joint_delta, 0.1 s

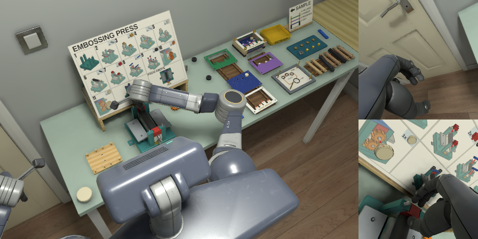R joints 34 81 -84 82 46 -78 50, 616 -188 123, -2 -16 -99, 100 -7 0, 25, tips 15 27 125, 23 67 126, 7 67 125, -10 40 64, -22 40 56. L joints 76 85 -71 122 62 -92 60, 432 310 201, 0 0 -100, -94 -35 0, 37, tips 15 -20 124, 24 -72 125, 6 -73 125, -10 -40 66, -21 -39 59. Torso joints 529. Base. Camera -157 84 1124, 51 -30 -81, -51 -86 0

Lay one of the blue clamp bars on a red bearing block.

R499513514502512485493499t500500500i500500500m500500500r500500500l500500502 L500500500500500500500499t500500500i500500500m500500500r500500500l500500500 B500500500
